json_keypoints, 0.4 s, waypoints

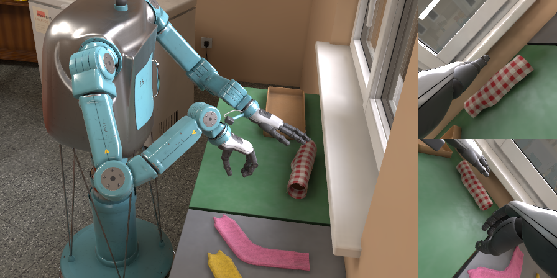R 463 -216 118, -1 0 -100, 95 31 0, 25, tips 15 27 125, 21 67 125, 4 67 125. L 567 -21 87, 28 -4 -96, -95 12 -28, 32, tips 62 -99 78, 26 -141 100, 4 -152 104. Base. Camera 538 -1365 955, -12 84 -54, 99 16 4
{"right": {"points": [464.1, -216.1, 238.2, 441.8, -222.9, 118.3, 485.0, -209.0, 118.1], "thumb": [15.2, 26.8, 124.7], "index": [21.0, 66.9, 125.2], "middle": [3.7, 67.4, 124.7]}, "left": {"points": [533.8, -16.3, 202.3, 542.2, -17.5, 79.8, 592.0, -23.9, 94.4], "thumb": [61.5, -99.0, 78.0], "index": [26.0, -140.9, 100.3], "middle": [4.1, -151.6, 103.9]}, "base": [0.0, 0.0, 0.000]}

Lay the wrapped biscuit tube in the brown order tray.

{"right": {"points": [464.1, -216.2, 238.2, 441.6, -223.0, 118.3, 485.3, -208.9, 118.0], "thumb": [15.1, 26.6, 124.7], "index": [21.3, 67.2, 125.2]}, "left": {"points": [533.7, -16.3, 202.1, 511.8, -13.6, 70.7, 622.3, -27.8, 103.2], "thumb": [18.1, 9.5, 123.9], "index": [21.5, -105.8, 123.8], "middle": [4.1, -109.4, 125.0]}, "base": [-0.1, 0.1, 0.000]}
